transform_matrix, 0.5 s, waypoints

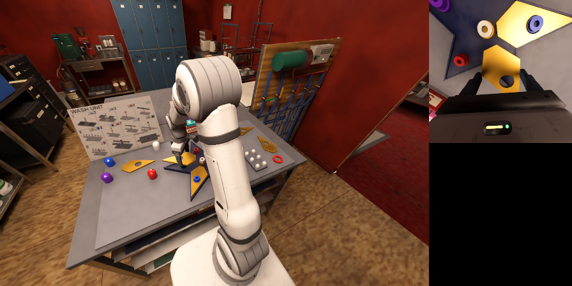R 520 37 971, 1 0 -100, -78 63 -1, 86. Base. Camera -2 114 1529, 66 -32 -68, -44 -90 0
matrix: -0.626 -0.780 0.007 0.520 -0.780 0.626 -0.001 0.037 -0.004 -0.006 -1.000 0.971; gripper: 0.086
base: 0.000 0.000 0.000

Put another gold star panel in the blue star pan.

matrix: -0.624 -0.781 0.002 0.512 -0.781 0.624 0.000 0.027 -0.001 -0.002 -1.000 0.934; gripper: 0.075
